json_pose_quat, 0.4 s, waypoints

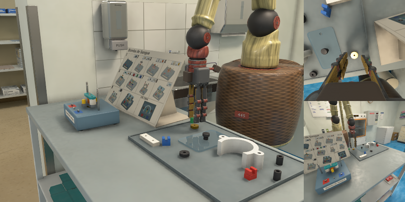R 455 -84 63, 0 0 -100, -49 -87 0, 48. Camera 1337 393 401, -76 -58 -28, -61 79 0
{"arm": {"position": [0.455, -0.084, 0.063], "rotation": [0.001, -0.967, 0.254, 0.000], "gripper": 0.048}}

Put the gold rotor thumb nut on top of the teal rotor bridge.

{"arm": {"position": [0.455, -0.084, 0.032], "rotation": [-0.002, -0.967, 0.254, -0.002]}}
